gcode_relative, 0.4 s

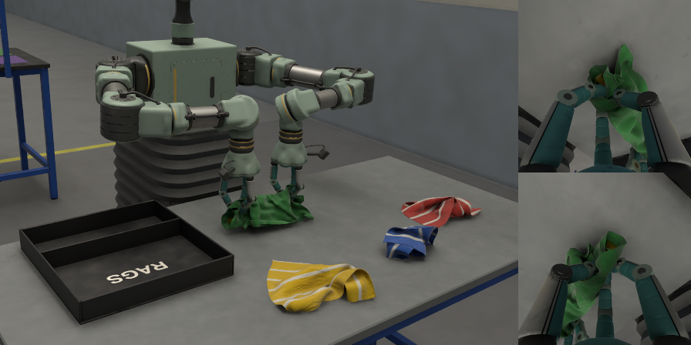R 444 -75 59, 0 1 -100, -100 0 0, 0, tips 0 -12 145, 8 2 143, -2 2 144. L 440 78 58, -1 0 -100, 100 0 -1, 2, tips 0 12 144, 11 2 143, 1 -5 142. Base. Camera 1580 -873 655, -75 56 -34, 59 81 4

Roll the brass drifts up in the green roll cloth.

T1 G91 G1 X-0.3 Y-0.3 Z5.5 A0.0 B0.0 C0.0 S20.1
T2 G91 G1 X-0.3 Y-0.1 Z5.6 A0.0 B0.0 C0.0 S16.0
